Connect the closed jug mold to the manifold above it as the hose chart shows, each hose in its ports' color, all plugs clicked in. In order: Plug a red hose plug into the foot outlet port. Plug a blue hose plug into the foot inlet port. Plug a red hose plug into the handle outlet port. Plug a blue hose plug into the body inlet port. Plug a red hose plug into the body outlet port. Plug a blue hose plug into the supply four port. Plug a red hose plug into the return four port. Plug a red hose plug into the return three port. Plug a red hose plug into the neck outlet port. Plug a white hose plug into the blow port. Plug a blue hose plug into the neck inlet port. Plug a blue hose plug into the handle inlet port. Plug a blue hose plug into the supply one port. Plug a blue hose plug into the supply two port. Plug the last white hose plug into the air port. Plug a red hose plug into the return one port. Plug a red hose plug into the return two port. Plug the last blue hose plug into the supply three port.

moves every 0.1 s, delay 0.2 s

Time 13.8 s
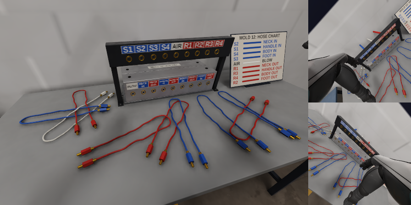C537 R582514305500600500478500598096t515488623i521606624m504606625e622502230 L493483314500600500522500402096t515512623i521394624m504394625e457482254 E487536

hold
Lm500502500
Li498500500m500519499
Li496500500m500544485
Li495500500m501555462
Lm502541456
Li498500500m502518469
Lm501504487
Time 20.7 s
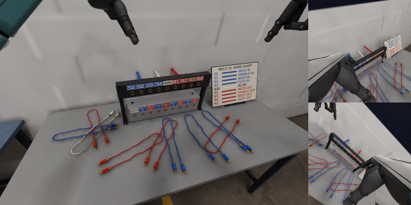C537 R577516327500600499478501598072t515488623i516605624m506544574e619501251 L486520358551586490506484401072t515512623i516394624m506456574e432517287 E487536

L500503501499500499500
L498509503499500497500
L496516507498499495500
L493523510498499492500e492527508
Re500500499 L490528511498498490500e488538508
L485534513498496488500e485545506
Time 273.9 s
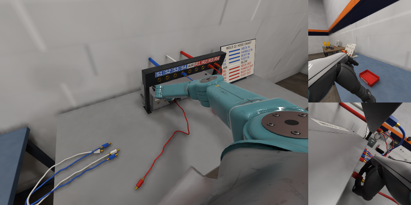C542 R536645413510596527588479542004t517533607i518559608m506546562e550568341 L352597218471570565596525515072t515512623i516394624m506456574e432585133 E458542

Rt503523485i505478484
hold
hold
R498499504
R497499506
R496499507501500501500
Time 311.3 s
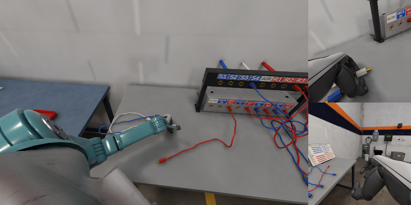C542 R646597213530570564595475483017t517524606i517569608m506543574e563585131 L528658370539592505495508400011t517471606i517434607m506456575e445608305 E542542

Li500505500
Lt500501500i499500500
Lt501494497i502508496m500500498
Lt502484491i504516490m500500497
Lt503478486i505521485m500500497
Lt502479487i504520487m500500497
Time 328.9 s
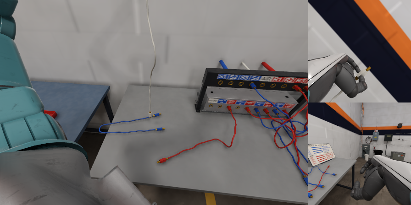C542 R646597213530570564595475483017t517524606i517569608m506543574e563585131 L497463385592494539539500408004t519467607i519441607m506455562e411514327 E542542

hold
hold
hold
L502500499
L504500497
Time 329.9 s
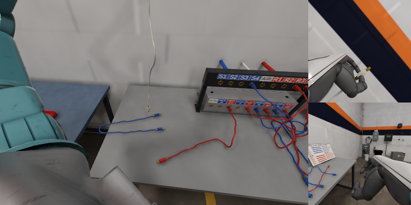C542 R646597213530570564595475483017t517524606i517569608m506543574e563585131 L501463381591494541541500409004t519467607i518441607m506455562e412512326 E542542

L516500482500497501500
L516500482500498500500
L515500483500498500500
L513500486500498500500
L511500489
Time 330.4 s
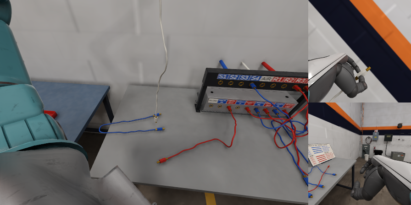C542 R646597213530570564595475483017t517524606i517569608m506543574e563585131 L509463372589495545546500411004t519467607i518441607m506455562e417504325 E542542

L508500492500499500500e507495501
L504500495
L502500498
hold
hold
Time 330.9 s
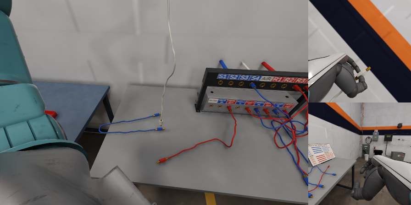C542 R646596213530570564595475483017t517524606i517569608m506543574e563585131 L512463368588495547547500412004t519467607i518441607m506455562e419501325 E542542

hold
L499500500
hold
L498500500 B501499500
L498500500
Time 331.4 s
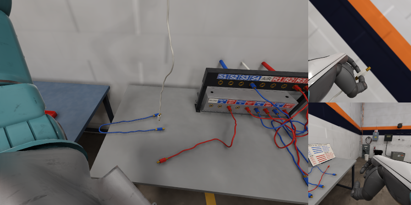C542 R646596213530570564595475483017t517524606i517569608m506543574e563585131 L512463368588495547547500412004t519467607i518441607m506455562e419501325 E542542

L498500501 B502498500
L497500500 B502498499
L496500500 B502497499
L495500500499499500500 B502497499
L494499500 B503497499
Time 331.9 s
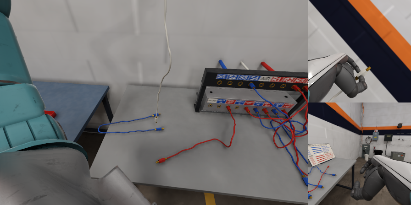C542 R646596213530570564595475483017t517524606i517569608m506543574e563585131 L510463368588495547547500412004t519467607i518441607m506455562e418502325 E542542

L494499500 B503496499
L493500501 B503496499
L493500500 B504496499
L492500500t502477485i505521485 B504495499
L492500501 B504494499
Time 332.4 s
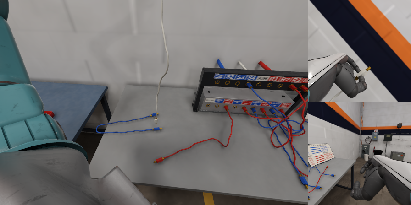C542 R646596213530570564595475483017t517524606i517569608m506543574e563585131 L507463368588495548548500412004t519467607i518441607m506455562e416504325 E542542

L491500500 B505494499
L490499500 B505494498
L489500501500499500500 B505494498
L489500501 B506493498
L489500500 B506493498
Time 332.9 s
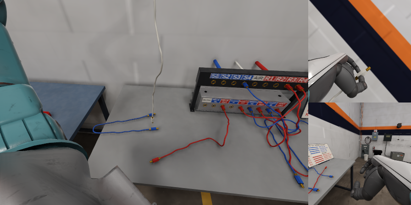C542 R646596213530570564595475483017t517524606i517569608m506543574e563585131 L502463369587495548548500412004t519467607i518441607m506455562e413507324 E542542

L489500500 B506493498
L487500500 B507492498
L486499500500499500500 B507491498
L487499501 B507491498
L486500500 B507491498
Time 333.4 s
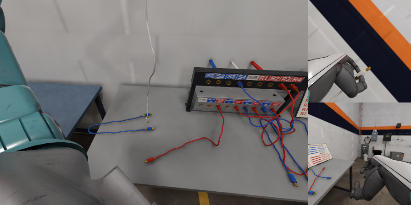C542 R646596213530570564595475483017t517524606i517569608m506543574e563585131 L495463369587495549549500413004t519467607i518441607m506455562e410511324 E542542

L484500500 B508491498
L484500501500499500500 B508491498
L485500501 B508491497
L484500500 B508490497
L483499500 B509489498
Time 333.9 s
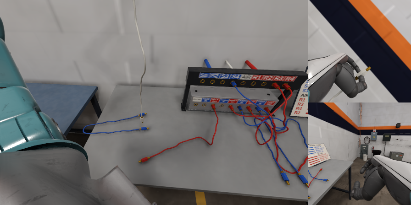C542 R646596213530570564595475483017t517524606i517569608m506543574e562585131 L486463369587495550550500413004t519467607i518441607m506455562e406517324 E542542

L483500500500499500500 B509489498
L483500501 B509489497
L482500500 B509489497
L481500500 B509489497
L481500500500499500500 B509489497
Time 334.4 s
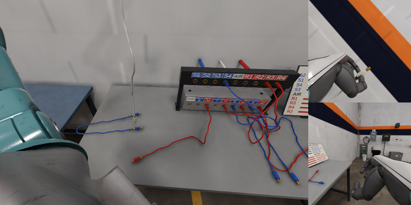C542 R646596213530570564595475483017t517524606i517569608m506543574e563585131 L478463369586495551551500414004t519467607i518441607m506455562e404523324 E542542

L481500500 B510488497
L481499500500499500500 B510488497
L481500500 B510488497
L480500500500499500500 B510488497
L479500500 B510487497
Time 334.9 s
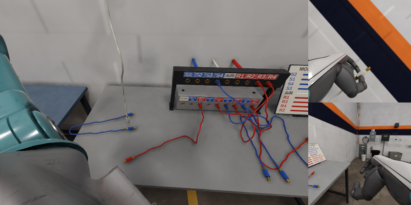C542 R646597213530570564595475483017t517524606i517569608m506543574e563585131 L467463370585495552552500414004t519467607i518441607m506455562e402529324 E542542

L480500500 B510487497
L480499499500499500500 B511487497
L479500500 B511487496
L479500500500499500500 B511487496
L479500500 B511487497
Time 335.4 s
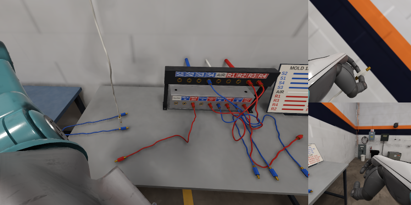C542 R646596213530570564595475483017t517524606i517569608m506543574e563585131 L456463370585495553553500415004t519467607i518441607m506455562e401534324 E542542

L479499499500499500500 B511487497
L479500499 B510487497
L478500500500499500500 B511487497
L478500499500499500500 B511487497
L479500500 B511487496
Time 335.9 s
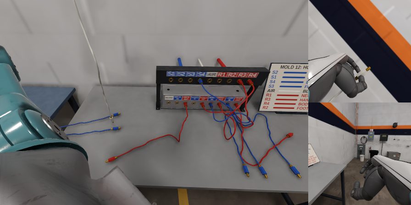C542 R646596213530570564595475483017t517524606i517569608m506543574e563585131 L444463370584495554554500416004t519467607i518441607m506455562e401537324 E542542

L479500499500499500500 B511486496
L478499499 B511486497
L479500499500499500500 B511487497
L478500499 B511487496
L478500500500499500500 B511487496
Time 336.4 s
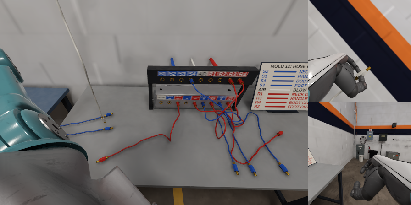C542 R646597213530570564595475483017t517524606i517569608m506543574e563585131 L433463369583495555555500417004t519467607i518441607m506455562e400539324 E542542

L479499499t501477484 B511486497
L479500498500499500500 B511486497
L479500498 B511487497
L478500499500499500500 B511487497
L478500499500499500500 B510487497
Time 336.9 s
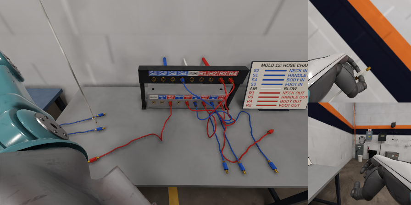C542 R646597213530570564595475483017t517524606i517569608m506543574e563585131 L421463369583495556556500417003t518466606i518441608m506455562e400539324 E542542

L480500498 B510487496
L480499498500499500500 B511488496
L480499499 B511488497
L480500500499499500500 B510487497
L480500498500498500500 B510487497
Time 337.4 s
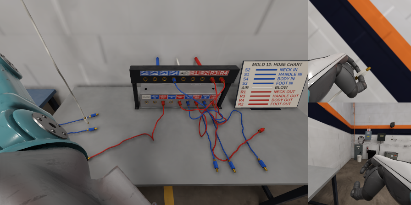C542 R646596213530571564595475483017t517524606i517569608m506543574e562585131 L409463368582495557557500418003t518466606i518440608m506455562e399538322 E542542

L481499497 B510488497
L481500499500499500500 B510488497
L481501500 B510488497
L481500498 B509489497
L482499497500499500500 B509489497
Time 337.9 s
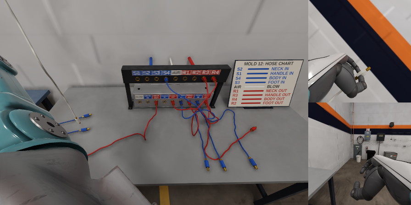C542 R646596213530570564595475483017t517524606i517569608m506543574e563585131 L399463368581495558558500419003t518466606i518440608m506455562e399535321 E542542

L482500498 B509489497
L483500499500499500500 B509489497
L484500499 B509490498
L483500498500499500500 B509490498
L483500498 B508490497
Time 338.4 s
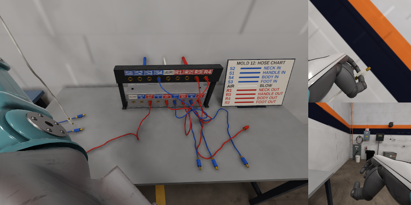C542 R646597213530570564595475483017t517524606i517569608m506543574e562585131 L389463367581495559559500419003t518466606i518440608m506455562e397532320 E542542

L484500499 B508490497
L485499498500499500500 B508490498
L486500498 B507491498
L486500499 B507491498
L485500499500499500500 B507492498
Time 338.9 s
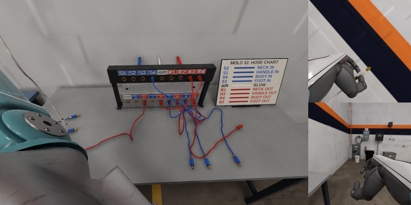C542 R646597213530570564595475483017t517524606i517569608m506543574e563585131 L382463366580495560560500420003t518466606i518440608m506455562e396528317 E542542

L487499498 B507492498
L488500499 B507492498
L488500499 B506492498
L489500498500499500500 B506493498
L489500498e500492497 B505493498
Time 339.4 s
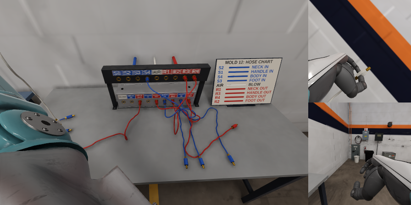C542 R646597213530570564595475483017t517524606i517569608m506543574e562585131 L374463366580495560561500420003t518466606i518440608m506455562e394524314 E542542

L489500499 B505494498
L491500499 B505494499
L491500499 B505494499
L492499499 B504495499
L492499499500499500500 B504495498
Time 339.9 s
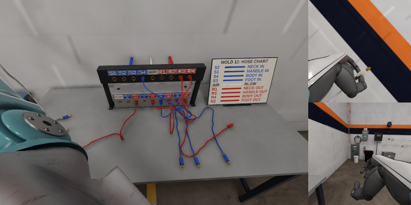C542 R646596213530570564595475483017t517524606i517569608m506543574e563585131 L369463365579495561561500421003t518466606i518440608m506455562e394520312 E542542

L492500499 B504495499
L494500500 B504496499
L495500499 B503497499
L494500499 B502497499
L494500499 B502497499
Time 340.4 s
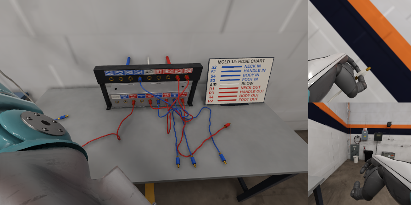C542 R646597213530570564595475483017t517524606i517569608m506543574e563585131 L365463365579495561561500421003t518466606i518440608m506455562e394517309 E542542

L496500499 B502497499
L498500500 B502498500
L498500500 B502499500
L497500500
B500499500
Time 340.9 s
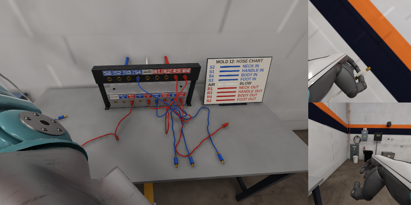C542 R646596213530570564595475483017t517524606i517569608m506543574e563585131 L363463365579495561562500421003t518466606i518440608m506455562e393515307 E542542

hold
L500499499
hold
hold
hold
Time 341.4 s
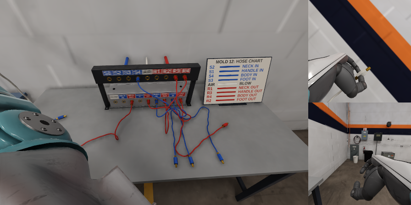C542 R646596213530570564595475483017t517524606i517569608m506543574e563585131 L363463365579495561562500421003t518466606i518440608m506455562e393515306 E542542

hold
hold
hold
hold
hold
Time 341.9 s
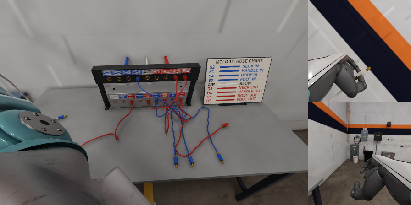C542 R646596213530570564595475483017t517524606i517569608m506543574e563585131 L363463365579495562562500421003t518466606i518440608m506455562e393515306 E542542

hold
hold
L499500500
L498500499
L498500498
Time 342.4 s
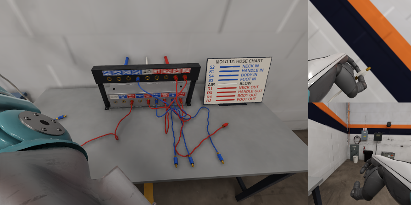C542 R646596213530570564595475483017t517524606i517569608m506543574e563585131 L363463365579495561562500421003t518466606i518440608m506455562e393515306 E542542

L497500497
L496500496
L494500495
L493500495500498500500
L491499493500496500500
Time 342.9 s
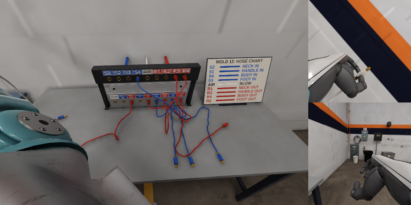C542 R646596213530570564595475483017t517524606i517569608m506543574e563585131 L361463363579494561562500421003t518466606i518440608m506455562e393513304 E542542

L490500492500494500500
L489500490500491500500
L488500489500487500500
L488500487500483500500
L487500486500481500500
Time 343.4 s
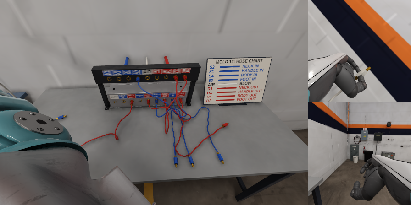C542 R646596213530570564595475483017t517524606i517569608m506543574e563585131 L355463359569494572572500431003t518466606i518440608m506455562e392516305 E542542

L485499485500481500500
L484499484500481500500
L483500484499481500500
L482500484499481500500
L482500484500481500500
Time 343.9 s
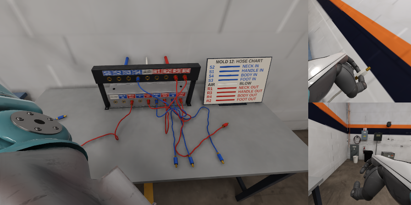C542 R646596213530570564595475483017t517524606i517569608m506543574e563585131 L345463351539495592592500461003t518466606i518440608m506455562e393523310 E542542

L483500484500480500500
L484500485500480500500
L485499486500481500500
L487500487500481500500
L489502489499481500500
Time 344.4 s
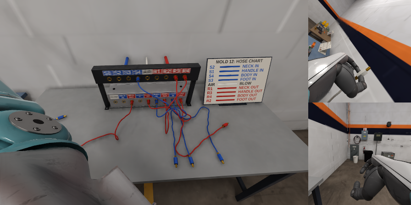C542 R646596213530570564595475483017t517524606i517569608m506543574e563585131 L334463343504495600600500496003t518466606i518440608m506455562e394526313 E542542

L490504491499483500500
L491508492498486501500
L493513492497489500500
L495520494495493500500
L496525496494496500500
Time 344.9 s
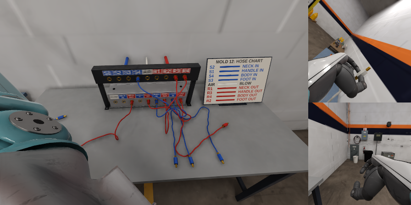C542 R646596213530570564595475483017t517524606i517569608m506543574e563585131 L328468338475498597597501525003t518466606i518440608m506455562e396531317 E542542

L499528498494499500500
L501529499493500499500
L504530501492500499500
L507531503492500499500
L511531505492501499500t501478485i505522483
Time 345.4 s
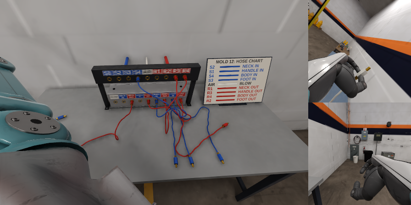C542 R646596213530570564595475483017t517524606i517569608m506543574e563585131 L328482337473509596596504527003t518466606i518440608m506455562e399539322 E542542

L513531506492501500500
L515533507491500500500e511523509
L517534509490500499500
L519535511488501499500
L520537512487501499500
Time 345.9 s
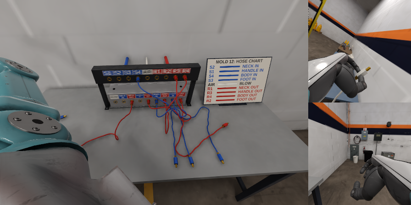C542 R646597213530571564595475483017t517524606i517569608m506543574e563585131 L336502341473526593596508526003t518466606i518440608m506455562e405550327 E542542

L521538512487501499500
L523537513487501499500
L525537514486501499500
L526538515486500499500
L527539516486500499500
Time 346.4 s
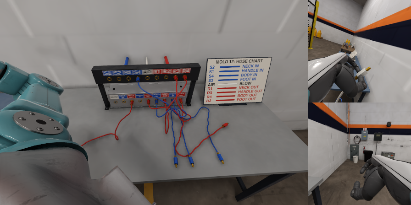C542 R646597213530571564595475483017t517524606i517569608m506543574e563585131 L347521346474546585597512523003t518466606i518440608m506455562e415564331 E542542

L528538517486501499500
L528538517486501499500e520532493
L529539517487501498500e519532490
L529539517487501498500
L529538517486501499500
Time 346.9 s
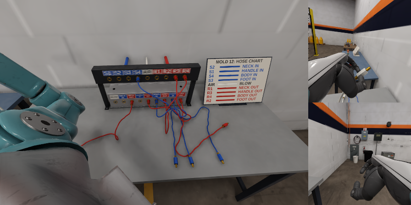C542 R646596213530571564595475483017t517524606i517569608m506543574e563585131 L364545355476567570597516518003t518466606i518440608m506455562e427582329 E542542

L529538517487500499500t500481488i504520485m500499500
L530539516488500499500t499485491i503517489m500499499e533522491
L533539514489501499500t499489493i503513491e538520492
L535538512490501499500t499491495i502511493e544518492
L537538509491501499500e542519486
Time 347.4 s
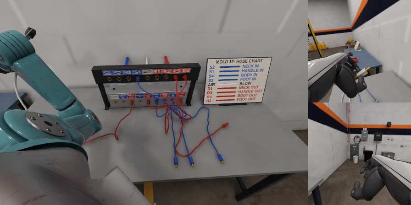C542 R646597213530571564595475483017t517524606i517569608m506543574e563585131 L379564362477580555597519514004t517466606i522440608m506454562e443595323 E542542

L539537507492501499500i495509495m500500501
L539537506492500500500
L539538506493500500500t502491495i500511493e522519471
L540538506493500499500e518517471
L540538506493500499500t503490494i502513491
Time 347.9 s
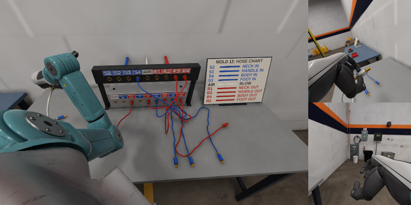C542 R646596213530571564595475483017t517524606i517569608m506543574e563585131 L402586366477588542597521510004t515466606i518440608m506454562e460605311 E542542

L540538506493501499500t502491495i502512492
L540538506493501499500
L540538506493500499500
L539538506493500499500e510505483
L537538508494501499500e500505486
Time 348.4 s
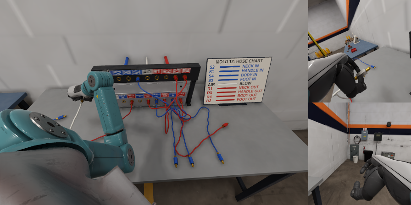C542 R646596213530571564595475483017t517524606i517569608m506543574e563585131 L423607368478593530598521507004t516467606i518440608m506454562e473610298 E542542

L532538510495500499500t502489494i503512492e498503492
L526538514496500499500t502487493i503514491m500501500e501500499
L520538519496500499500t503484491i504517489e502498505
L512537525t502482489i502518487
L505535528t503479487i502520485
